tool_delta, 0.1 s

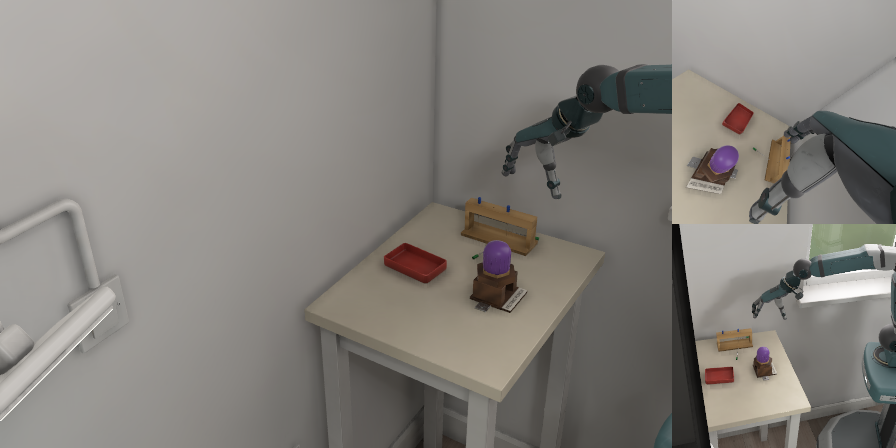R 325 681 1262, 0 100 0, -56 0 83, 96, tips 15 -12 123, 21 106 124, 4 106 125. Camera 923, -2 51 86, 100 5 0

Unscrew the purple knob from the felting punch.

hold
